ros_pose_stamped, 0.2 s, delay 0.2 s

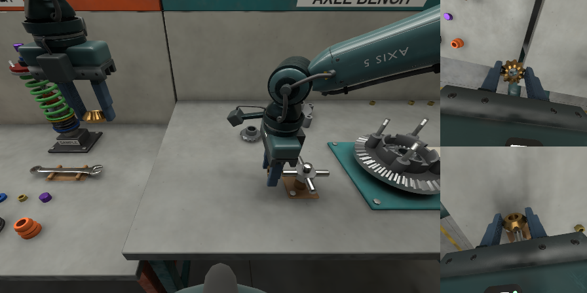R 411 -111 52, 0 0 -100, 100 1 0, 42. L 439 238 186, 0 1 -100, 0 -100 -1, 42. Base. Camera 115 0 375, 77 0 -64, 0 -100 0
right_pose: {position: {x: 0.4112, y: -0.1106, z: 0.0521}, orientation: {x: 0.705, y: 0.710, z: -0.002, w: 0.001}}
right_gripper: {position: 0.0417}
left_pose: {position: {x: 0.4389, y: 0.2384, z: 0.1864}, orientation: {x: -1.000, y: -0.001, z: 0.001, w: 0.003}}
left_gripper: {position: 0.0416}
base: {forward: 0.0000, left: 0.0000, turn_left: 0.000}

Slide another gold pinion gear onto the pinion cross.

right_pose: {position: {x: 0.4112, y: -0.1120, z: 0.0481}, orientation: {x: 0.704, y: 0.710, z: -0.001, w: 0.000}}
right_gripper: {position: 0.0323}
left_pose: {position: {x: 0.4387, y: 0.2382, z: 0.1867}, orientation: {x: -1.000, y: -0.001, z: 0.001, w: 0.003}}
left_gripper: {position: 0.0316}
base: {forward: 0.0000, left: -0.0001, turn_left: 0.000}
